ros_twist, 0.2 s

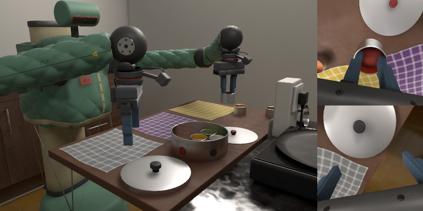R 789 -471 913, 0 0 -100, 50 -87 0, 110. L 858 44 917, 0 0 -100, -62 -78 0, 27. Base. Camera 1188 -959 1146, -53 81 -26, 84 54 -2

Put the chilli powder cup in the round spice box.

right_twist: {linear: {x: 0.000, y: 0.000, z: 0.000}, angular: {x: 0.00, y: 0.00, z: 0.00}}
right_gripper: {position: 0.110}
left_twist: {linear: {x: -0.008, y: -0.197, z: 0.001}, angular: {x: 0.01, y: 0.01, z: -0.25}}
left_gripper: {position: 0.033}
cmd_vel: {linear: {x: 0.000, y: 0.000}, angular: {z: 0.00}}
